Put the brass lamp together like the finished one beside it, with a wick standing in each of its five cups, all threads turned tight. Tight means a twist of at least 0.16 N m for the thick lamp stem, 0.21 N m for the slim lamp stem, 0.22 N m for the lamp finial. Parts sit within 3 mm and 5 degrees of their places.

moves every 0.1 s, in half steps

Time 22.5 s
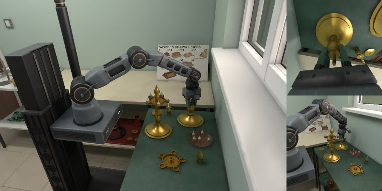C528 R558663516499600500401499486030e484576496

R498500498500618500500
R498500498500618500500
R498500498500618500500
R498500498500618500500
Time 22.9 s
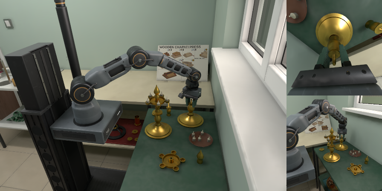C528 R558663516499600500427500568030e484576496

R498500498500620500500
R498500500500620500500
R498500500500618500500
R498500500500618500500
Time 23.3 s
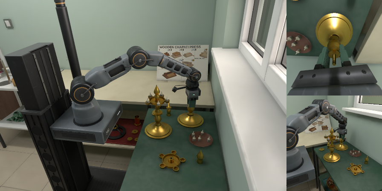C528 R558663516500600500497500600030e484576496

R498500500500620500500
R498500500500618500500
R498500500500618500500
R498500500500618500500
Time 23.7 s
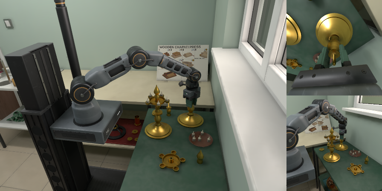C528 R558663516500600500577501564030e484576496

R498500500500618500500
R498500500500618500500
R498500500500618500500
R498500500500618500500
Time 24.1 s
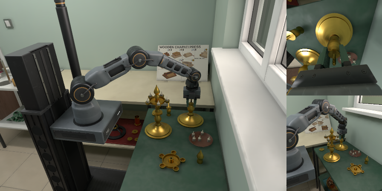C528 R558663516499600500595500470030e484576496

R500500500500620500500
R500500500500610500510
R500500500500568500500
R500500500500524500500
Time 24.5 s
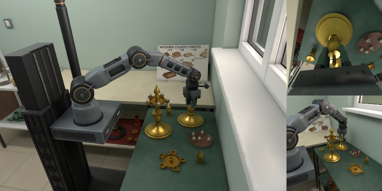C528 R558663516499600500550500413030e484576496

hold
hold
hold
R500500500500492500500
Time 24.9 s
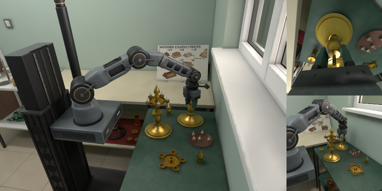C528 R558663516499600500548500413040e484576496

R500500500500450500500
R500500500500406500500
R500500500500386500500
R500500500500382500500
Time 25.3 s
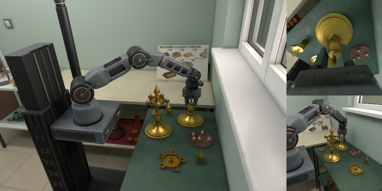C528 R558663516499600500589500454040e484576496

R500500500500382500500
R500500500500382500500
R500500500500380500500
R500498500500380500500
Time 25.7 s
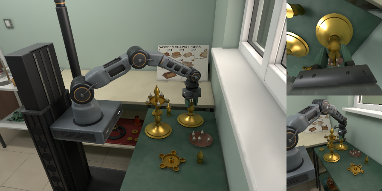C528 R558663516500600500591501542040e484576496

R500498500500382500500
R500500500500382500500
R500500500500382500500
R500500498500382500500
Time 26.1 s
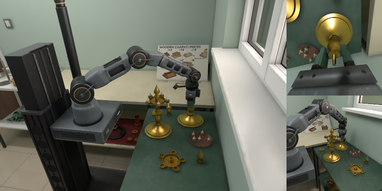C528 R558663516500600500535500594040e484576496

R500500498500382500500
R500500500500382500500
R498500500500382500500
R498500500500382500500
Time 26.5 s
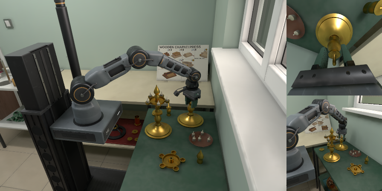C528 R558663516500600500440500580040e484576496

R500500500500382500500
R500500500500380500500
R500500500498380500500
R500500500498384500500
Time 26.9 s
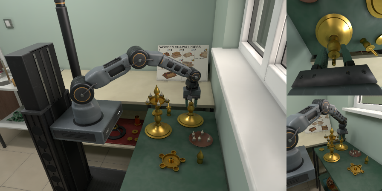C528 R558663516499600500400499502040e484576496

R500500500500388500500
R500500500502400500482
R500500500500438500500
R500500500500478500500
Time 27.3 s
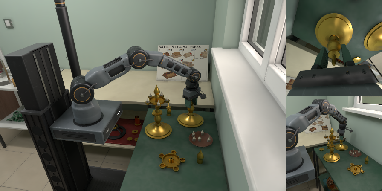C528 R558663516499600500422499438040e484576496

hold
hold
hold
R500498498500508500500
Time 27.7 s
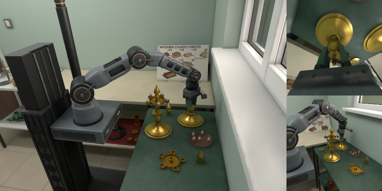C528 R558663516499600500423499437029e484576496

R500498498500550500500
R500498498500596500490
R498498498500616500500
R498500498500618500500
